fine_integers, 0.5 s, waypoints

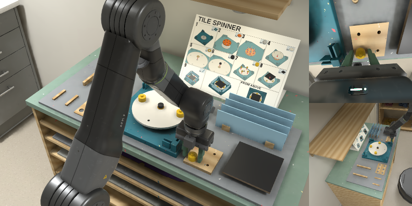R 467 -108 39, 0 0 -100, 0 -100 0, 44. Base. Camera -214 -396 888, 64 41 -65, 53 -85 -1
46662,-10775,3852,-31400,26,31,4355,0,0,0

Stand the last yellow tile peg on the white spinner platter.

46680,-10738,3921,-31398,25,31,17,-1,2,2
